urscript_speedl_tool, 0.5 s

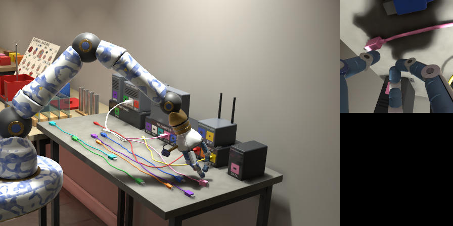R 148 616 1451, 49 87 -7, 15 0 99, 17, tips 0 -35 146, 6 4 145, -7 1 145. Base. Camera 653, 2 28 96, 100 -6 0

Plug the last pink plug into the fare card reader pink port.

speedl(in_tool([-0.013, -0.040, 0.012, 0.30, 0.02, 0.56]), a=5)
rq_move(231)
set_thumb([0.000, 0.000, 0.000])
set_index([0.000, 0.000, 0.000])
set_middle([0.000, 0.000, 0.000])
set_base([0.000, 0.000, 0.000])
